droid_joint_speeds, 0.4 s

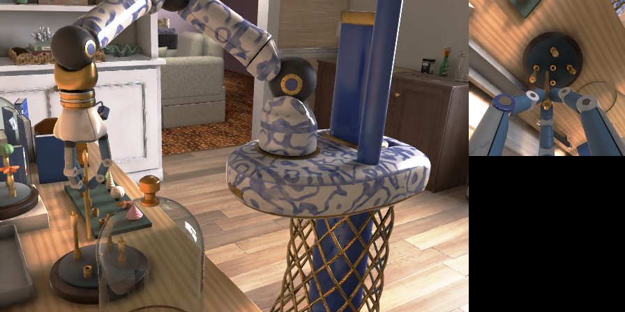R joints -141 -53 -115 95 -51 68 -69, 551 19 202, -1 0 -100, -30 95 0, 7, tips 0 -11 146, 10 6 146, -11 6 146. Torso joints 586. Base. Camera 731 856 547, -49 -81 -33, -86 51 4

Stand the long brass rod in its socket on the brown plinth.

[-0.31, -0.09, -0.02, -0.22, -0.02, 0.09, 0.13, 1.00, 0.000, 0.000, 0.000, 0.000, 0.000, 0.000, 0.000, 0.000, 0.000, 0.000, 0.000, 0.000, 0.000]
